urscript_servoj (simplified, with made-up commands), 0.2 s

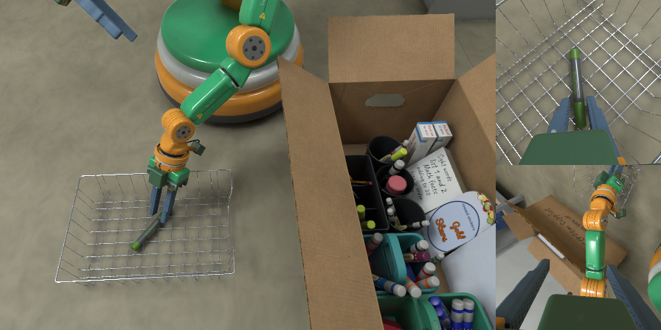R joints 69 37 -59 105 -75 62 -82, 357 46 394, -1 83 -56, -62 -44 -64, 80. L joints 34 10 -42 42 18 -40 28, 482 151 37, 47 -2 -88, -1 -100 2, 23. Torso joints 152. Camera 702 545 807, -47 -32 -82, -56 83 -1
right: servoj([1.2008, 0.6474, -1.0228, 1.8374, -1.3046, 1.0837, -1.4394])
right: rq_move(1)
left: servoj([0.5856, 0.1728, -0.7336, 0.7308, 0.3221, -0.6971, 0.4800])
left: rq_move(182)
set_torso([0.152])

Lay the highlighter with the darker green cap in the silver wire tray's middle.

left: servoj([0.6255, 0.1989, -0.7192, 0.8373, 0.3410, -0.8225, 0.4729])
